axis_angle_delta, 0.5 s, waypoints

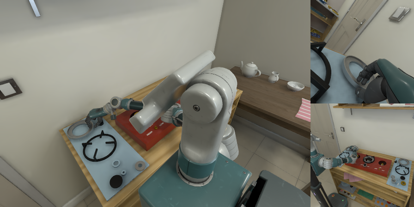R 741 -8 881, 25 34 -91, 50 76 42, 13, tips 15 33 125, 24 61 125, 6 60 125, -10 40 66, -21 39 59. Base. Camera -24 183 1558, 57 -55 -61, -71 -70 -4

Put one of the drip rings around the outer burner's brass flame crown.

position: -0.1 -0.1 -0.5; gripper: 0.6; thumb: 0.0 0.5 0.0; index: 0.0 -0.4 0.0; middle: 0.0 -0.4 0.0; ring: 0.0 0.0 0.0; little: 0.0 0.0 -0.1
base: 0.0 0.0 0.0
